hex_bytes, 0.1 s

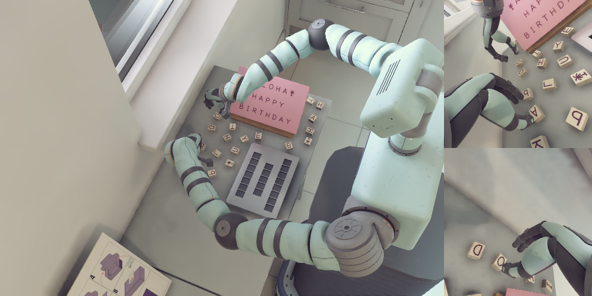R -99 1346 903, 0 100 0, -80 0 60, 32, tips 13 17 105, 18 61 105, 4 61 105. L -157 1346 738, 1 100 0, -10 0 -99, 32, tips 13 -17 104, 18 -61 105, 4 -62 105. Base. Camera 1403, -5 87 49, 100 6 0

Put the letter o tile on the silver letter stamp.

8008008008008008009A680080080080080080080080080080080080080080080098F800800800800800800800800800800800800
